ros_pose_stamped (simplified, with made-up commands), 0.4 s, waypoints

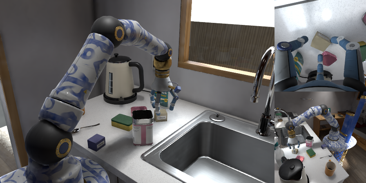R 605 65 965, -1 1 -100, -78 62 1, 69, tips 0 -45 147, 36 21 147, -36 21 147. Camera -171 -519 1438, 68 63 -38, 68 -74 -2
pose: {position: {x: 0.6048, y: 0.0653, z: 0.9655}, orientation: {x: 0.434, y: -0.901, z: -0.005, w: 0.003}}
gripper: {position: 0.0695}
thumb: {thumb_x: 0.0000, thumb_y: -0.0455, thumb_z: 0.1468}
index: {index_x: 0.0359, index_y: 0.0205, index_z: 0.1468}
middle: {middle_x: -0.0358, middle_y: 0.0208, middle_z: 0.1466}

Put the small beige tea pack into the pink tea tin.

pose: {position: {x: 0.6044, y: 0.0649, z: 0.9499}, orientation: {x: 0.430, y: -0.903, z: -0.004, w: 0.002}}
gripper: {position: 0.0458}
thumb: {thumb_x: 0.0000, thumb_y: -0.0326, thumb_z: 0.1469}
index: {index_x: 0.0253, index_y: 0.0149, index_z: 0.1468}
middle: {middle_x: -0.0258, middle_y: 0.0143, middle_z: 0.1466}
